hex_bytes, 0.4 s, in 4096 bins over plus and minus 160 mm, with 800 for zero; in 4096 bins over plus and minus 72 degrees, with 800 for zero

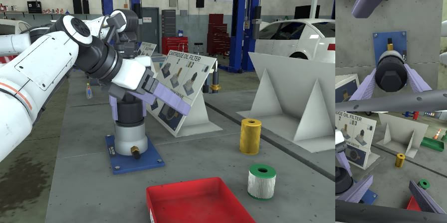R -5 165 582, 61 58 54, 67 0 -74, 109. L -115 239 737, 0 100 0, -92 0 -39, 75. Camera 361, 0 30 95, 100 1 0

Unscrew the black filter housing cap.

8008008018008008002697FB7FD7FB7FB7F26784EF
